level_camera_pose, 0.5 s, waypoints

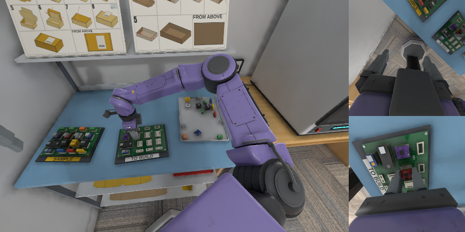R -186 522 361, 1 100 0, -16 0 99, 29. L -397 261 119, 0 100 0, 82 0 58, 94. Base. Head -35 48. Camera 570, 0 74 67, 100 0 0
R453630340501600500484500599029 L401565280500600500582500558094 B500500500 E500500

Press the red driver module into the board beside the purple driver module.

R453631340500600500485500599000
